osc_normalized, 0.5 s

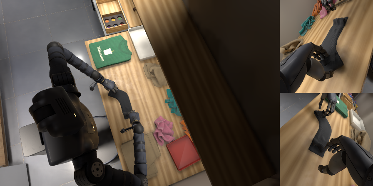R 365 -7 841, 0 1 -100, 14 99 1, 55, tips 15 12 124, 21 81 125, 4 82 125, -12 82 122, -28 84 109. L 297 290 801, 7 -8 -99, -73 67 -10, 47, tips 16 -19 124, 21 -80 125, 4 -82 125, -13 -83 122, -27 -81 111. Base. Camera 258 -191 2136, 18 27 -95, 92 -38 7

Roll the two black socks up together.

[0.000, 0.000, 0.000, 0.000, 0.000, 0.000, -0.15, 0.000, 0.000, 0.000, 0.000, 0.000, 0.000, 0.000, 0.000, 0.000, 0.000, 0.000, 0.000, 0.000, 0.000, 0.000, -0.002, 0.001, -0.139, 0.017, 0.014, -0.001, -0.09, -0.003, 0.036, 0.003, -0.001, -0.008, 0.002, 0.000, 0.010, 0.004, 0.000, 0.000, 0.000, 0.001, 0.005, 0.000, 0.000, 0.000, 0.000]
